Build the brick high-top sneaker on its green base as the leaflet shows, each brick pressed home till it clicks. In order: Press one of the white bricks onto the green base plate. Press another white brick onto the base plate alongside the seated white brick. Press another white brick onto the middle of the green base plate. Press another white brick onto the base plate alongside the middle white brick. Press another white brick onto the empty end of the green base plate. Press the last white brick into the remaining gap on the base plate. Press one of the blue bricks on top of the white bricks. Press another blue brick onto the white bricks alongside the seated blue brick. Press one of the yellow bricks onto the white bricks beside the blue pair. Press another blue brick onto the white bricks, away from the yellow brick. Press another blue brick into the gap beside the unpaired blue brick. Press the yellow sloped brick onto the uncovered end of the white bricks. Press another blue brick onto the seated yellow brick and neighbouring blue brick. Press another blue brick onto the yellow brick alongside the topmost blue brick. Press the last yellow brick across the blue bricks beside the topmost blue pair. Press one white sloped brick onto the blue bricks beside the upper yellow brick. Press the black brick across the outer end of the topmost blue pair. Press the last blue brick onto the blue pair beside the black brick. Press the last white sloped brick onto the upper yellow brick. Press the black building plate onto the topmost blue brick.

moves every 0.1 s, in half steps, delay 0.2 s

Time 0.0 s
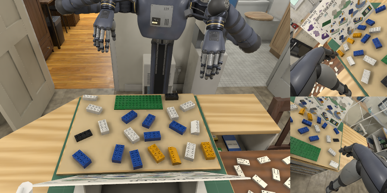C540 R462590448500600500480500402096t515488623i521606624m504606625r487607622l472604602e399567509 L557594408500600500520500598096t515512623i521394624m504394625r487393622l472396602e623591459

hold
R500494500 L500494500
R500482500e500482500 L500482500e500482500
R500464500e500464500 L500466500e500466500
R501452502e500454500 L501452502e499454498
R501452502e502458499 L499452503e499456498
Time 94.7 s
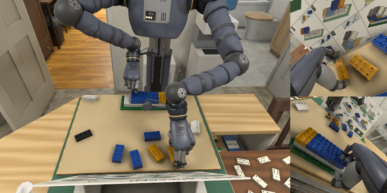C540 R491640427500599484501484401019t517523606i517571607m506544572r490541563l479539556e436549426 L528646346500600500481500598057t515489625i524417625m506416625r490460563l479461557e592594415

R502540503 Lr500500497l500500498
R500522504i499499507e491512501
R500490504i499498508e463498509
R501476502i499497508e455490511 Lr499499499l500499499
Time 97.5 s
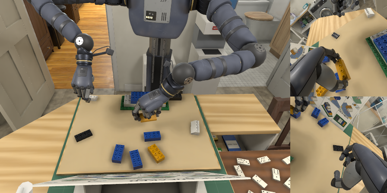C540 R445628401499600500501500400018t517523606i517570607m506544574r490541566l479539560e386546471 L504631380499600504599501516057t515489625i524417625m507417625r490457556l478459551e601583412

L466494547503566501500
L466496547503564501500
L464498548503564501500
L465498550502566499500
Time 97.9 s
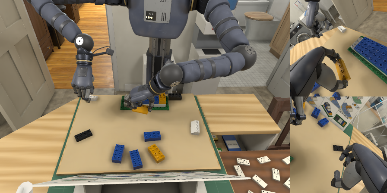C540 R445628401499600500501500400018t517523606i517570607m506544574r490541566l479539560e386546471 L497630390501600506595501468057t515489625i524417625m507417625r490457556l478459551e590584408

L467498549502566499500e420488488
L466498547503564498500e418486492
L467502549503564498500e415488499
L467504549502566499500
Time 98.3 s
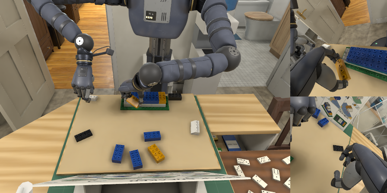C540 R445628401499600500501500400018t517523606i517570607m506544574r490541566l479539560e386546471 L489629401504600506569502427057t515489625i524417625m507417625r490457556l478459551e574583406

L468508548501564497500
L475514546501558497500e423490512
L481520538502550499500e438482510
L493528523500532500500e462490507
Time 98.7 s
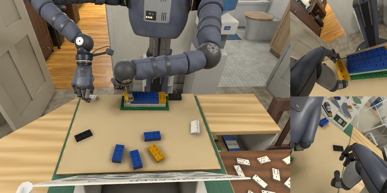C540 R445628401499600500501500400018t517523606i517570607m506544574r490541566l479539560e386546471 L483630411508600505527503404057t515489625i524417625m507417625r490457556l478459551e556581407

L503532512500516500500e485504507
L505520504
L503506501
hold
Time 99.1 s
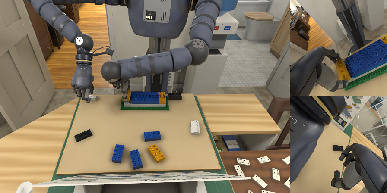C540 R445628401499600500501500400018t517523606i517570607m506544574r490541566l479539560e386546471 L480636417510599503502503400057t515489625i524417625m507417625r490457556l478459551e547579409

hold
L499510503499500498500
L500520504
L507516507
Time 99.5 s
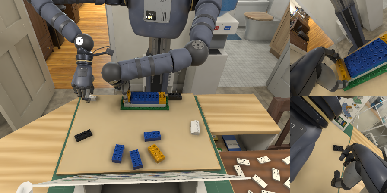C540 R445628401499600500501500400018t517523606i517570607m506544574r490541566l479539560e386546471 L481636417510599503501503400057t515489625i524417625m507417625r490457556l478459551e547580409

L511506510t502459489
L511510507496502509500
L507514503493502519500
L504520500495500515500t505457489i498520497m499518496
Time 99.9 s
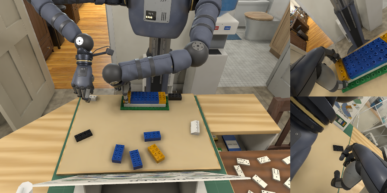C540 R445628401499600500501500400018t517523606i517570607m506544574r490541566l479539560e386546471 L481638418510599502501502400057t514491624i524419626m507418625r490457556l478459551e548581409

L501530497
L498536497
L498540497
L501542497
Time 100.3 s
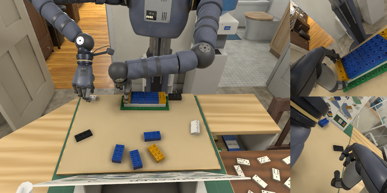C540 R445628402499600500501500400018t517523606i517570607m506544574r490541566l479539560e386546471 L482639418501600499500499400057t514491624i524419625m507418625r490457556l478459551e553582408

L501538497
L501520497
L502498499
L502500499t502463489i498523495m499520495
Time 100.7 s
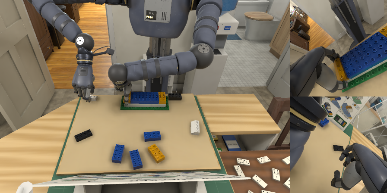C540 R445628401499600500501500400018t517523606i517570607m506544574r490541566l479539560e386546471 L481642418501600499500499400056t515490624i524419625m507419625r490457556l478459551e552584409

hold
Lt503461487i498523495m500521494
hold
Lt503461488
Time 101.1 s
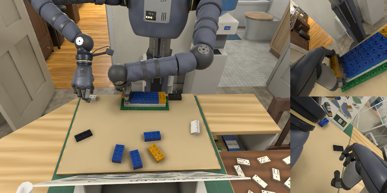C540 R445628401499600500501500400018t517523606i517570607m506544574r490541566l479539560e386546471 L482641418502600499501499400047t516483624i524422625m506421625r490457556l478459551e553583409

Lt501470493i498516498m500515496r500501502l500500501
Lt500489499i499505500m500505499r500501504l500501503
Lt499503500i500497500m500498500r500502508l500501505
Lt499504500i500497500m500497500l500501504
Lt499505500i500497500m500497500
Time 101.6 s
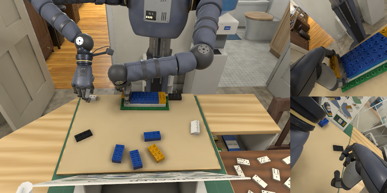C540 R445628401499600500501500400018t517523606i517570607m506544574r490541566l479539560e386546471 L481641418502600499501499400047t516484624i524421625m506421625r490458559l478459553e552583409

Lm500497500r500500502l500500502
Lt499504500r500500502
Lt499504500i500501500
Li500501500m500501500l501500501
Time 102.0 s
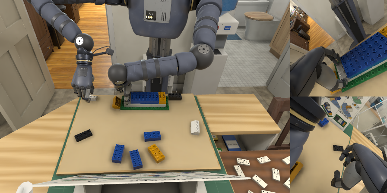C540 R445628401499600500501500400018t517523606i517570607m506544574r490541566l479539560e386546471 L482641418501600499501499400054t515487624i524418625m506418625r490460565l478460557e553583409

L502500499501500502500l501501502
L502500499501500509500
L504498500499500517500t500499500
L504498500498500520500t500498500
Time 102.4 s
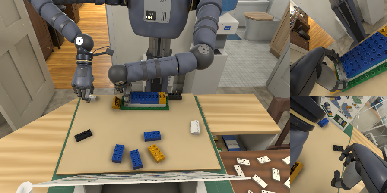C540 R445628401499600500501500400018t517523606i517570607m506544574r490541566l479539560e386546471 L482641418500600499501499400057t515490624i524418625m506418625r490460566l479460559e553584409

L504498500500500519500
L503500501500500512500
hold
Li500502500
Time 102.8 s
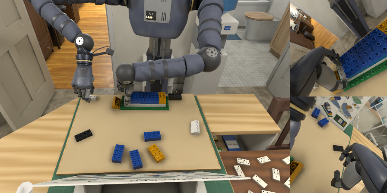C540 R445628401499600500501500400018t517523606i517570607m506544574r490541566l479539560e386546471 L482641418487599499501499400055t515488624i524418625m506419625r490460566l479461560e560586408

hold
hold
Rt501498504i499504506 Li499501500
Rt501489514i498515515
Rt502477517i498527516
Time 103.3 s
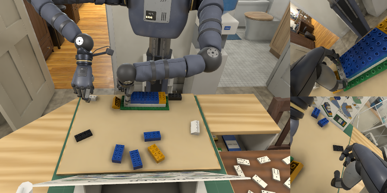C540 R445628401499600500501500400018t517523606i517570607m506544574r490541566l479539560e386546471 L482641418486599499501499400055t515488624i524419625m506419625r490460566l479461560e561586408

Rt498469511i500529508
Rt499476503
Rt498487499i501508499
Rt499495499
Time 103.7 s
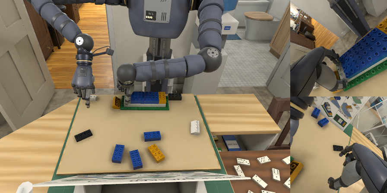C540 R445628401499600500501500400055t518501624i515597625m506544574r490541566l479539560e386546471 L482641418487599499501499400055t515488624i523419625m506419625r490460566l479461560e561586408

Ri500501500
hold
R501500502501500497500t499511502i499489502 Lt500507500i500494500m500493500
R508500505500500493500i500486502 Lt500508500i501491499m500491500
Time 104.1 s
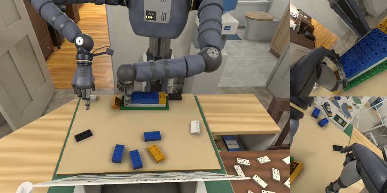C540 R445628401499600500501500400072t516488623i515606624m506544574r490541566l479539560e386546471 L482641418487599499501499400055t515488624i523419625m506419625r490460566l479461560e561586408

R514502510499500484500i500492501 L500496500i501491499m500493500e501492494
R523506519499500472500t500504500i500496500 L500484500i500496500
R532508525500500462500t500503500i500497500 L500470500
R540510530502498454500t500503500i500497500 L501460502
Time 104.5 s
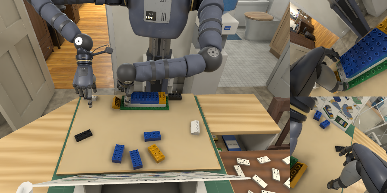C540 R447629403508600500501500400056t515498625i515594626m506544574r490541566l479539560e386547473 L482640417486599499501499400070t515495624i524410625m506411625r490460566l479461560e561585408

R544514534501498448500i500498500 L503460498500498500500i500501500
R547516534501500445500t500510501i500490501m500500498r500500498l500500498 L510474494500492500500
R543518532501500448500t501500500i500499500m500499500r500499500l501500500 L523488488502482499500
R538520528500500455500t500506500i500494500m500500499r500500499l500500499 L538490481502468499500
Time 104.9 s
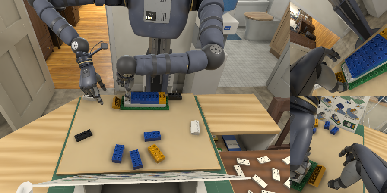C540 R457631409541591501502500400051t515501625i515590626m506544574r490541566l479539560e383553481 L482632417486599498502498400071t515496624i524410625m506410625r490460566l479461560e562582406

R531524523501500464500t500497499i500505499m500500501r500500501l500500501e500550526 L551488476501458497500
R521524515501500478500e502542518 L561486469501450497500
R510522508500500488500e502528511 L566484466501446497500
Ri500502500e502514503 L568484465501444497500
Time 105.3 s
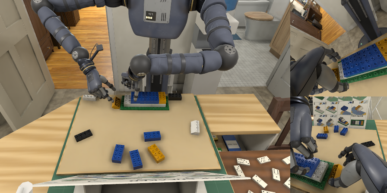C540 R466635414566575501502500400045t515505625i515587626m506544574r490540566l479539559e382562487 L491630413489599495527499404071t515496624i524410625m506410625r490460566l479461560e573582406

L568484465503444498500
L568482465503444498500e594482522
L568484465503444498500
L567484463502444499500
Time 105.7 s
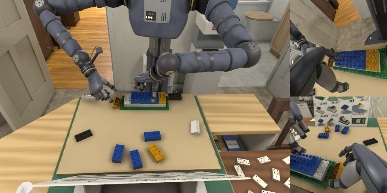C540 R467637415569572501502500400049t515503624i515591625m506544574r490540566l478539560e382566488 L505627405493600493564499423071t515496624i524410625m506410625r490460566l479461560e594580408

L567484463502444499500
L566484466503444498500
L568484465503444498500
L568484465503444498500
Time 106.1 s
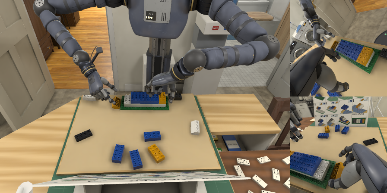C540 R467637415569573501502500400049t515503624i515591625m506544574r490540566l478539560e382566488 L520623397497600492590499456071t515496624i524410625m506410625r490460566l479461560e613576415

L567484463503442501500
L567484463503442501500
L568486465503444501500e550470542
L568486465503444501500
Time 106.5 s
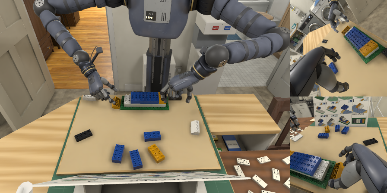C540 R467637415569573501502500400049t515503624i515591625m506544574r490540566l478539560e382566488 L534620389500600495600500497071t515496624i524410625m506410625r490460566l479461560e627572424

L567486463503444501500
L567488463503444501500
L566490466504446502500
L561492469502450503500
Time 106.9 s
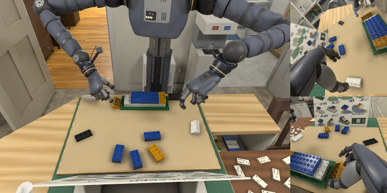C540 R467637415569573501502500400049t515503624i515591625m506544574r490540566l478539560e382566488 L549617382501600497592500538071t515496624i524410625m506410625r490460566l479461560e637566433

L548498475501460502500
L532506483500474500500
L517510489500484500500
L507508496
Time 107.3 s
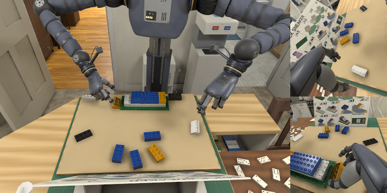C540 R467637415569573501502500400049t515503624i515591625m506544574r490540566l478539560e382566488 L560616376500600499575501566071t515496624i524410625m506410625r490460566l479461560e642563440

hold
hold
R500512500
R500522500
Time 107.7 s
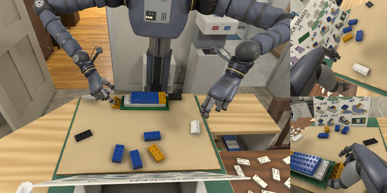C540 R467637415569573501502500400049t515503624i515591625m506544574r490540566l478539560e382566488 L562617375500600499572501570071t515496624i524410625m506410625r490460566l479461560e643563441

R500530500
R499532498e507530503
R500532500e506530506
R500526500e507524503
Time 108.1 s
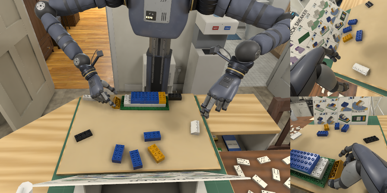C540 R467642415569573501502500400049t515503624i515591625m506544574r490540566l478539560e383569488 L562617375500600499572501570071t515496624i524410625m506410625r490460566l479461560e643563441

R500514500e504514502
R500506500
hold
hold
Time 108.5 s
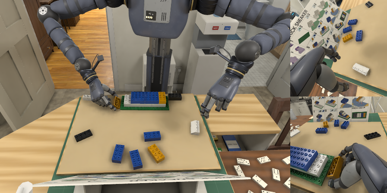C540 R467646415569573501502500400049t515503624i515591625m506544574r490540566l478539560e384574489 L562617375500600499572501570071t515496624i524410625m506410625r490460566l479461560e643563441

Rt500504500i500496500
Rt500505500i500495500
Rt500505500i500495500
Rt500505500i500495500
Rt500505500i500495500
